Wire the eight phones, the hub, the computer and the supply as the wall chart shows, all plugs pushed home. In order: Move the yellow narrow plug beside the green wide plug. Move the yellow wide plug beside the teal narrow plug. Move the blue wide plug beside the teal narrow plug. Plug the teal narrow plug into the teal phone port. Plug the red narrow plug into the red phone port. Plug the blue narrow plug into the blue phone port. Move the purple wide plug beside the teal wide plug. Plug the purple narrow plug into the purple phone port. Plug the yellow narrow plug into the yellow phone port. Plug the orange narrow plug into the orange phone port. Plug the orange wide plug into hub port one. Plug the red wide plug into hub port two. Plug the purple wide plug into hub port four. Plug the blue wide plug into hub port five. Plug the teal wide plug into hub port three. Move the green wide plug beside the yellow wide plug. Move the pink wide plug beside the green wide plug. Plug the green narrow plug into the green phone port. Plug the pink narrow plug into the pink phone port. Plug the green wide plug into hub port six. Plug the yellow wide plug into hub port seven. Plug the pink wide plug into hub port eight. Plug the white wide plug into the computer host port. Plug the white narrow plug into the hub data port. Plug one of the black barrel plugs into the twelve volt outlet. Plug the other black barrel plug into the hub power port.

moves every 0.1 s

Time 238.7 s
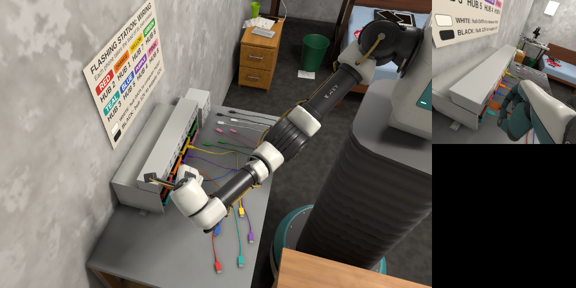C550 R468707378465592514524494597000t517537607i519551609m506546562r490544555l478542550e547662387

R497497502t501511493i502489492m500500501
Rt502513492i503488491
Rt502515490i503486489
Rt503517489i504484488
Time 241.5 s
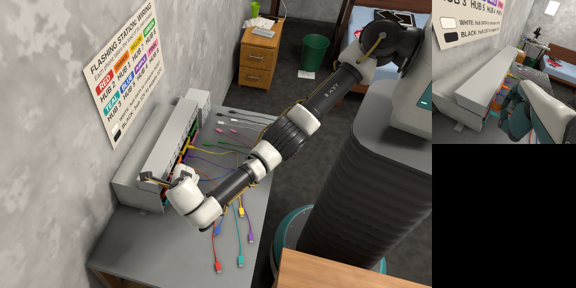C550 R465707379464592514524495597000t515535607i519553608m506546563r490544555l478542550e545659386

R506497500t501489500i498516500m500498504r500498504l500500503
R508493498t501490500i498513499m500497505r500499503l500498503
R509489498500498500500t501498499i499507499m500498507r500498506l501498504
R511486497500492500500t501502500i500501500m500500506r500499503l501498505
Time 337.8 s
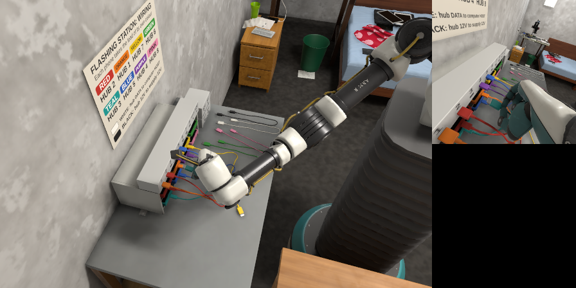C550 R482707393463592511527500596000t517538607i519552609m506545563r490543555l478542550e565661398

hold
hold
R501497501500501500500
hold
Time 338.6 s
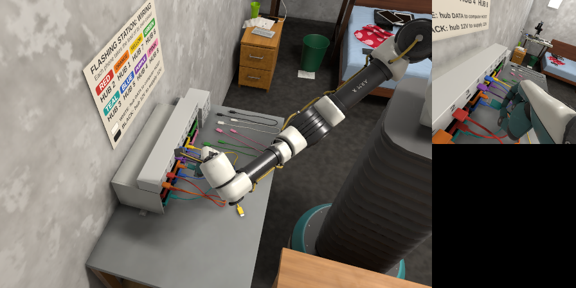C550 R484707395462592509521499598000t517538607i519552609m506545563r490543555l478542550e567665403

R519498516500486498500
R522498518500483497500
R521498519500483498500t501511493i502488492l500500501
R521498519500483498500t502513492i503487490
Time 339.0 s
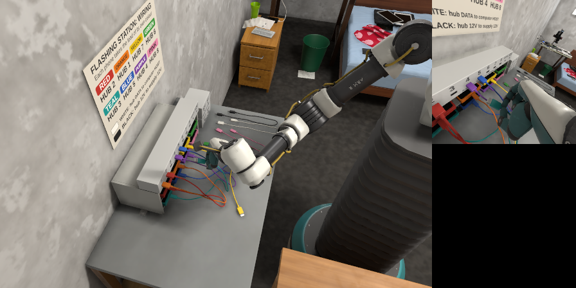C550 R491707401464593501500499600000t517538607i519552609m506545563r490543555l478542550e572675424

R521498518500483497500t502515491i503485489
R521498518501482497500t503517489i504483487
R520498517501483498500t503519488i504482486
R518498515501485498500t503518488
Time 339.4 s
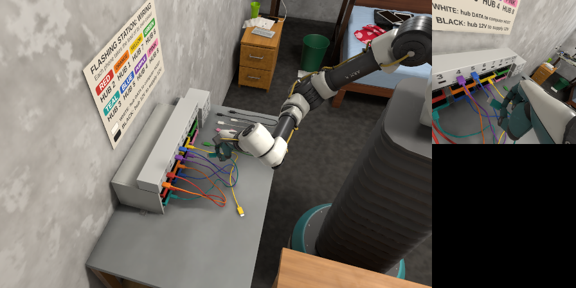C550 R501707409468595492472498596000t517538607i519552609m506545563r490543555l478542551e574673448

R516498513501487498500t503519488
R512499509500490498500t502515491i503485489l501500500
R508499505500494499500
R504498502500497499500t501511493i502488492m500501499
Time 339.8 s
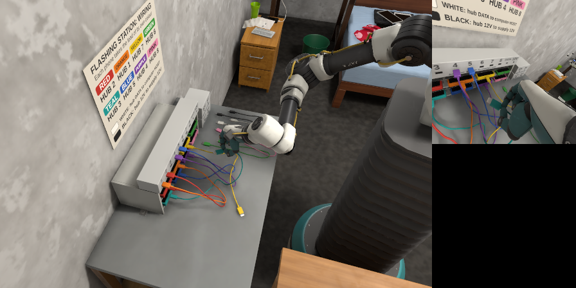C550 R505707413471595489460498592000t517538607i519552609m506545562r490543555l478542551e572663463

Rt501510494i502489493
hold
Rm500500501
hold
hold
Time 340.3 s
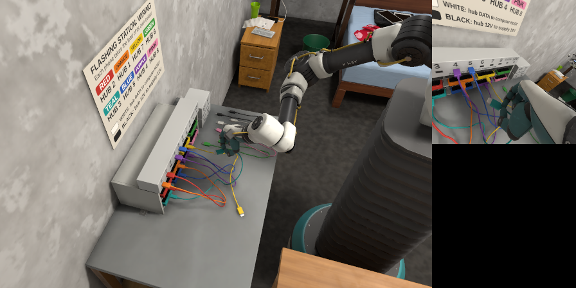C550 R505707413472595489459499591000t517538607i519552609m506546563r490543555l478542551e572661464

R500499499
R500499498
R500499498
hold
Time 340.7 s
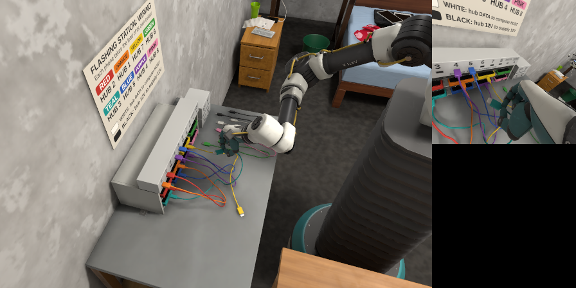C550 R505707413472595489459499591000t517538607i519552609m506546563r490543555l478542551e572662463

hold
B500500501
R501499499 B500500509
B500500524
B501501540
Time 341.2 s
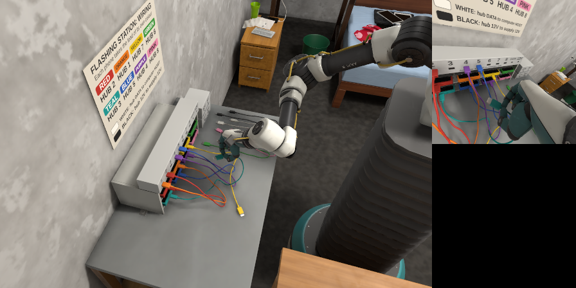C550 R505707405472595487455499589000t517538607i519552609m506546563r490544555l478542551e570662460

B501501553
B501501562
B501501567
B502501567
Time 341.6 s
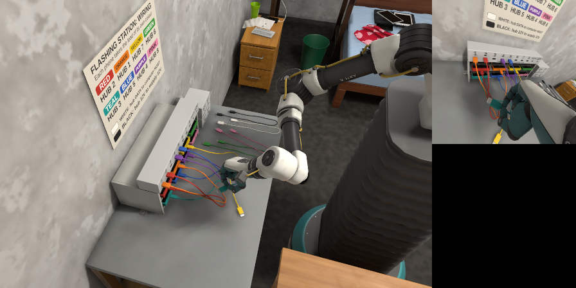C550 R508707374475595482439499579000t517538607i519552609m506546563r490543555l478542551e562662441

B501501560
B501501551
B501500537
B501500520
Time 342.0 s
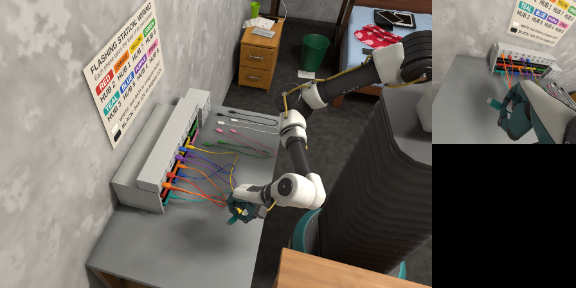C550 R514707352478595479429498570000t517538607i519552609m506546563r490543555l478542551e557662424

hold
hold
hold
hold
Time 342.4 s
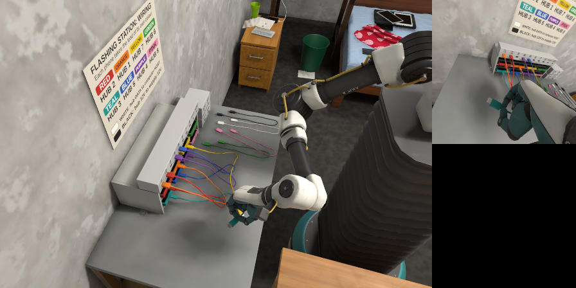C550 R514707351478595479428499570000t517538607i519552609m506546563r490543555l478542551e557662423

hold
hold
R496499506500505500500
R489499513501510500500
R481498522502517499500
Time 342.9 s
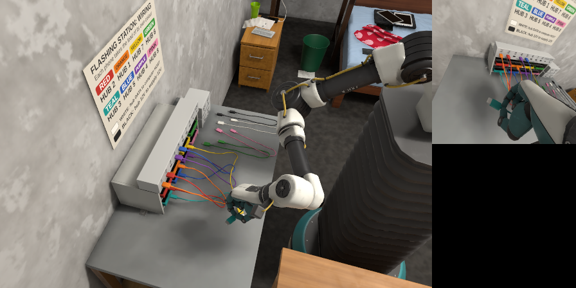C550 R511707354477595481433498574000t517538607i519552609m506546563r490543555l478542551e555659423

R475499529502522498500
R471499534501525498500t501511493i502488492
R471498535501526498500t502513492i503487490
R470497535502527498500t502515491i503485489
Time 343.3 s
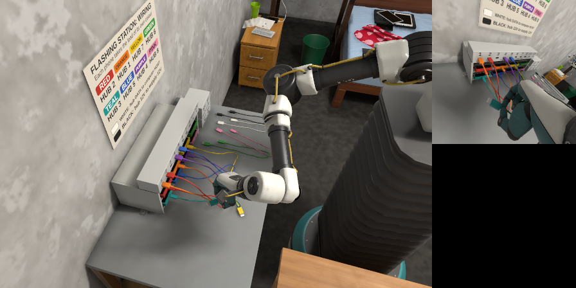C550 R499707368474596491463499593000t517538607i519552609m506546563r490543555l478542551e546644423

R471498535502527498500t503517489i504483487
R471499535501526497500i504484488
R471498534501525498500t502513492i503487491
R474497532501523498500m500500499
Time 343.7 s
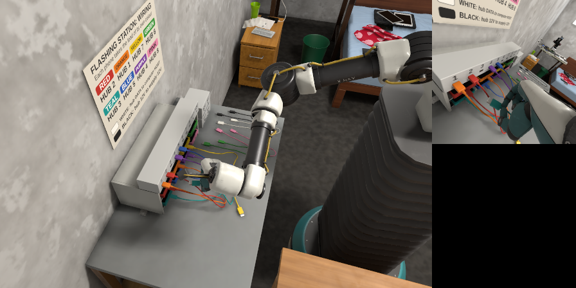C550 R486707383477597502500498600000t517538607i519552609m506546563r490543555l478542551e545642419

R479499527500520498500
R485498520500515499500t502515491i503485489
R492499513501510500500t503517489i504483487m500500501
R498498507i504484488
